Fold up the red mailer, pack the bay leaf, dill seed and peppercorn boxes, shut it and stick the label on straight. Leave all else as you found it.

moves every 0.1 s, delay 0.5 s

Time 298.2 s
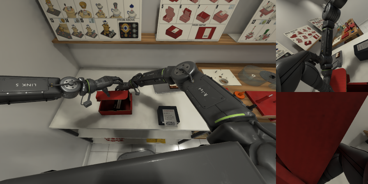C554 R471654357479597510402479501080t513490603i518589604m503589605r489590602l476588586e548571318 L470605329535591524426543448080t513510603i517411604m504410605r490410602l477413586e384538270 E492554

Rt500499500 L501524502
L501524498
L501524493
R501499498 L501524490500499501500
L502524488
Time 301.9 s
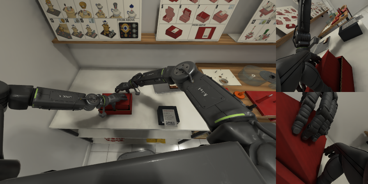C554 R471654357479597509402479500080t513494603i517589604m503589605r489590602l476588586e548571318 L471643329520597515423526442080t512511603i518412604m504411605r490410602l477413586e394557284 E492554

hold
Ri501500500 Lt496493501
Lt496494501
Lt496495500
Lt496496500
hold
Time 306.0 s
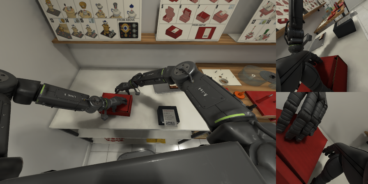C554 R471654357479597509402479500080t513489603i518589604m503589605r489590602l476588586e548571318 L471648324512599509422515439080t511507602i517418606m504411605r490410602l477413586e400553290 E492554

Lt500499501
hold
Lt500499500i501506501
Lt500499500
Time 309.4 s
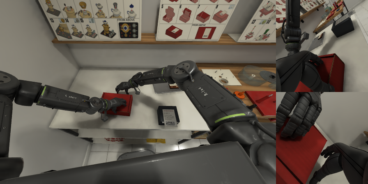C554 R471652358479597509402479500062t513501606i518575605m503576605r489577603l477578590e548570318 L470648323513599510421516441062t514498604i518425606m503423605r490423602l477423591e398554287 E492554

R579471483499528504500t500512500i500495500m500494500r500494500l500495500 L545477511518465489500t501476501i499510498m500504499
R586478480499532505500t500511500i500495500r500496500l500496500 L551481511517460490500t500496500i500503500m500502500
R587482478499533505500t500506500i500498500l500497500 L552483511517458490500t500496499
R581485479499531504500t501512497i500490498m500495498 L548485508515461491500t500498499e562571522
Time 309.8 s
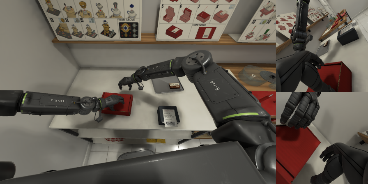C554 R481639359479597511402479505043t513507605i518563605m503561606r489562603l477563592e561557319 L472636323526594523426535443058t513505604i518434606m503435605r490435603l477432592e388558277 E492554

R571487481498528503500t500502500i500499500m500499500 L544486506513466491500t500492499e558588497
R562489483499525503500t500506499i500497499m500498499 L538487505512470492500t500495500i500502500m500501500e556607464
R562489483499525503500t501517495i500493498m500496499e552506450 L530490505510473494500t501479497i499511498m500506499e557608444
R569488482499528503500t499500500i500501500m500501500e556514437 L521493506508475495500t500496500i500499500m500499500e558593440
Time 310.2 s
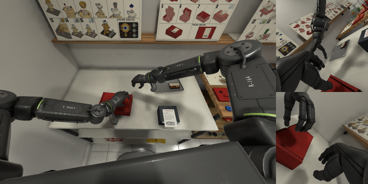C554 R504631354479596517410474535023t513519605i518556605m503555606r489555603l477557592e587549311 L485629328522584549455553428045t513495605i518438605m503437605r490436603l477435592e397571284 E492554

R578487480499531504500i500504501e557520423 L513497504506480497500i500497500m500498500e550564451
R583486479499533504500t499491503e551522415 Le533537468
R576487481499530503500e539517421 L502500501
R562490485499525502500
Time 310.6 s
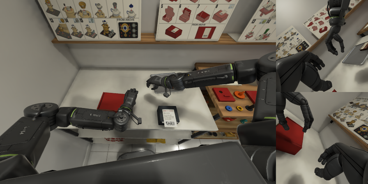C554 R525627349481596522424471559010t513528603i518550604m503552604r489555603l477557592e605549297 L498625331511576565484565426034t513486604i518440605m503439605r490436603l477435592e414600280 E492554

R542493489499517501500 L498500500
R524496494
hold
hold
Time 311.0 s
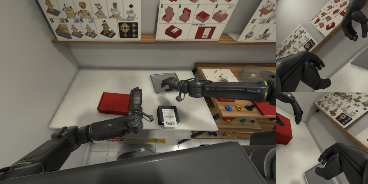C554 R548623344484595527449468580016t512525604i518554605m503554605r489555603l477557592e621555274 L501624333501572569498569428035t513484604i518437605m503437605r490436603l477435592e426615268 E492554

hold
hold
hold
hold
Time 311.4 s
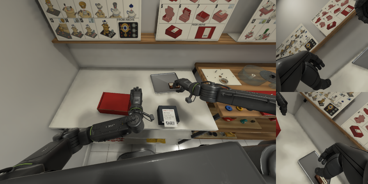C554 R559621342487595528461469587017t512525604i518554605m503554605r489555603l477557592e625556263 L501624333501572569498569428035t513485604i518437605m503437605r490436603l477435592e426616268 E492554

hold
R498499499 L498499499
hold
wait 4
B495496500
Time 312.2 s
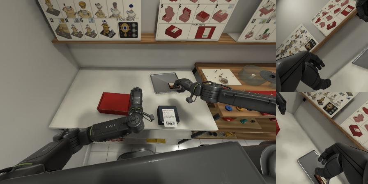C554 R560621342487595528462469587017t512525604i518554605m503554605r489555603l477557592e625556263 L501624333501572569498569428035t513485604i518437605m503437605r490436603l477435592e426616267 E492554

B486490500
L500499497 B475483500
B465476499
B457470499
B451466499
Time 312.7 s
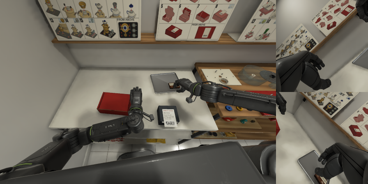C554 R560621342487595528461469587017t512525604i518554605m503554605r489555603l477557592e626556263 L501624333501572569499569428035t513485604i518437605m503437605r490436603l477435592e427616267 E492554

B447463499
B445461499
B445461499
B448463499
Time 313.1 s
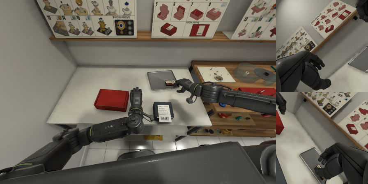C554 R560620341487595528461469587017t512525604i518554605m503554605r489555603l477557592e626556262 L501623332501572569498569428035t513485604i518437605m503437605r490436603l477435592e427616267 E492554

B452467499
B458471499
B466476499
B476483500
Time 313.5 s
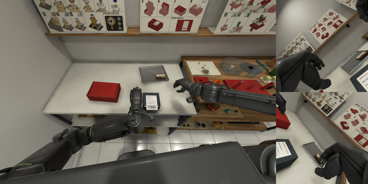C554 R560621342487595528462469587017t512525604i518554605m503554605r489555603l477557592e625556263 L501624333501572569498569428035t513485604i518437605m503437605r490436603l477435592e426616267 E492554

B486490500
hold
hold
hold
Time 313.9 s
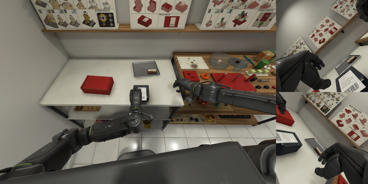C554 R559621343487595529462469587017t512525604i518554605m503554605r489555603l477557592e624556265 L500623333501572570498570428035t513485604i518437605m503437605r490436603l477435592e425616268 E492554

hold
R501499497
hold
hold
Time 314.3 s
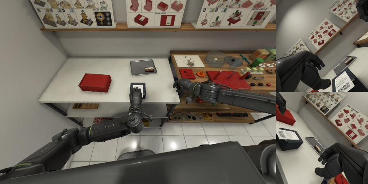C554 R559621342487595528461469587017t512525604i518554605m503554605r489555603l477557592e625556264 L500624333501572569499569428035t513485604i518437605m503437605r490436603l477435592e425616268 E492554

hold
L498506504e502504494
L498514508501500500500e504509487
L497528513504500499500e508514478
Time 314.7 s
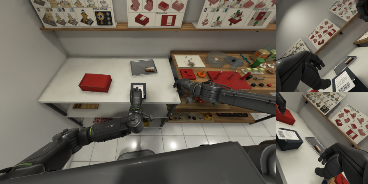C554 R560621342487595528462469587017t512525604i518554605m503554605r489555603l477557592e625556263 L501623333501572569498569428035t513485604i518437605m503437605r490436603l477435592e426616267 E492554

L497540516507500499500e512517473
L497542514509500499500e514516473
L498537510508500500500e512512480
L498524505506500500500
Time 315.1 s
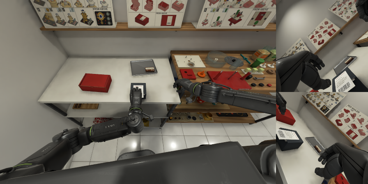C554 R560621342487595528462469587017t512525604i518554605m503554605r489555603l477557592e625556263 L501625334501572569498569428035t513485604i518437605m503437605r490436603l477435592e427617266 E492554

L499513502
hold
hold
hold
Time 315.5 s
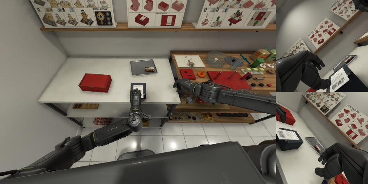C554 R559621342487595528462469587017t512525604i518554605m503554605r489555603l477557592e625556263 L500636339501566575499575434035t513485604i518437605m503437605r490436603l477435592e430622259 E492554

hold
L499509501
L499518504
L500523507
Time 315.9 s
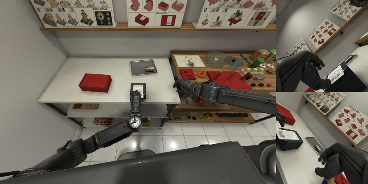C554 R559621342487595528462469587017t512525604i518554605m503554605r489555603l477557592e625556263 L500640340501564577499577436035t513485604i518437605m503437605r490436603l477435592e431622257 E492554

L500521509
L500515511
L499509511
L499504511
L499501509
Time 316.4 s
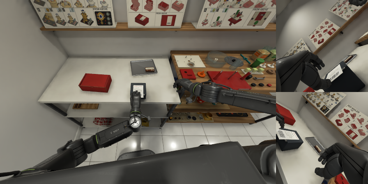C554 R559621342487595528462469587017t512525604i518554605m503554605r489555603l477557592e625556263 L500643341501564577499577436035t513485604i518437605m503437605r490436603l477435592e432623257 E492554

hold
hold
hold
hold
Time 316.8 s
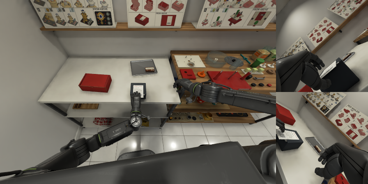C554 R559621342487595528462469587017t512525604i518554605m503554605r489555603l477557592e625556263 L500648344501564577499577436035t513485604i518437605m503437605r490436603l477435592e434622259 E492554

Lt500497500i500503500m500502500r500503500l500502500
Lt500495500i500505500m500505500r500506500l500504500
Ll500504500
Lt500495500i500505500m500505500r500506500l500504500
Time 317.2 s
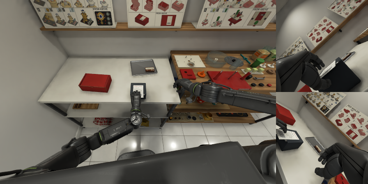C554 R559621342487595528462469587017t512525604i518554605m503554605r489555603l477557592e625556263 L500648346501564576499576436035t513485604i518437605m503437605r490436603l477435592e435622260 E492554

Lt500496500i500505500m500505500r500506500l500505500
Lt500496500i500505500r500506500l500505500
Lt500496500i500505500m500505500r500506500l500505500
Lt500496500i500505500m500505500r500506500l500506500
Lt500496500i500505500m500505500r500506500l500506500
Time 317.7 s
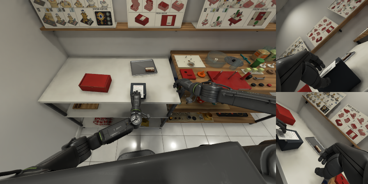C554 R559621342487595528462469587017t512525604i518554605m503554605r489555603l477557592e625556263 L500648346501564576499576436025t513480604i518442605m503442605r490442603l477439592e435622260 E492554

Lt500495500i500505500m500505500r500506499l500506500
Lt500495500i500505500m500505500r500506499l500506500
Lt500495500i500505500m500505500l500506500
Lt499495500i500506500m500505500r500503500l500506500
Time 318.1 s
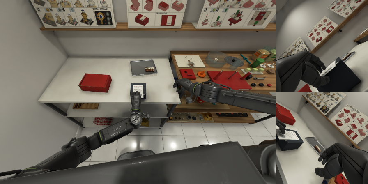C554 R559621342487595528462469587017t512525604i518554605m503554605r489555603l477557592e625556263 L500648346501564576499576436015t513475605i518448605m503447605r490450603l477445592e435622260 E492554

Lt500494500i500501500m500505500
L499500500t500496499i500503499m500501500r500501500l500504500
Lt501490496i500504498m500502498
Li500505498
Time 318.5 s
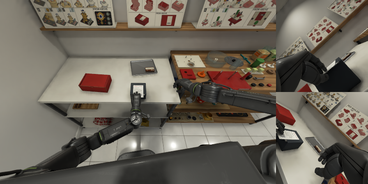C554 R559621342487595528462469587017t512525604i518554605m503554605r489555603l477557592e625556263 L500648346501564576499576436005t513471605i518454606m503453605r490456602l477453592e435622260 E492554

L499498499t501490496m500503498r500501499
L499495498i499506498r500502499
L499489496t501491497m500504498
L498482492t501491497i499508497r501503499
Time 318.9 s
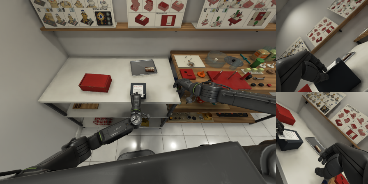C554 R559621342487595528462469587017t512525604i518554605m503554605r489555603l477557592e625556264 L500648346501564577499577436003t513470605i518455606m503454606r489457602l476458592e435622260 E492554

L499471487l500501500e490499498
L500462484m501503499r500501500e490499499
L505453484e495498502
L510449487e501498504
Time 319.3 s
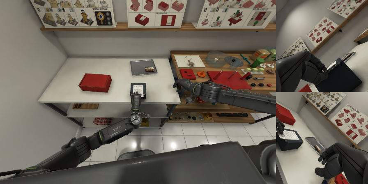C554 R559621342487595528462469587017t512525604i518554605m503554605r489555603l477557592e625556263 L500647346501564577499577436000t513467604i518455606m503455605r489457602l477458592e434622260 E492554

L512454490e506498506
L511462492r500501500
L507476494
L503486496
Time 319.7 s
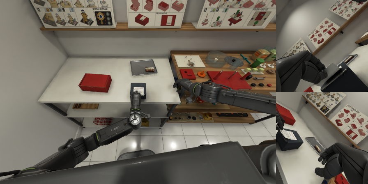C554 R559621342487595528462469587017t512525604i518554605m503554605r489555603l477557592e625556263 L501637342501564576499576436000t513465603i518457605m504456605r490459602l477459592e432622259 E492554

hold
hold
hold
hold
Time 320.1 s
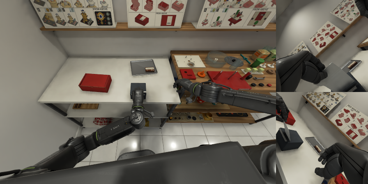C554 R559621342487595528462469587017t512525604i518554605m503554605r489555603l477557592e625556263 L504624340501564576499576436000t513465603i518457605m504456605r489459602l477459592e433621261 E492554

B502502500
B508508500
L499500500 B517518500
B526527500
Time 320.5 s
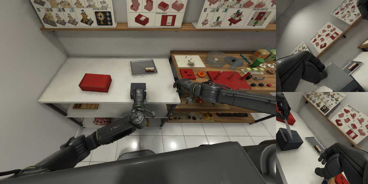C554 R559621342487595528462469587017t512525604i518554605m503554605r489555603l477557592e625556263 L504623339501564577499577436000t513465603i518457605m504456605r489460602l477459592e434621261 E492554

B534535499
B540541499
B544545500
B546547500
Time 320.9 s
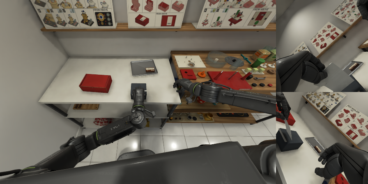C554 R558621343487595529462468587017t512525604i518554605m503554605r489555603l477557592e623556265 L504623340501564577499577436000t513465603i518457605m504456605r489460602l477459592e432621262 E492554

B546547500
B544545499
B540541499
B535535500
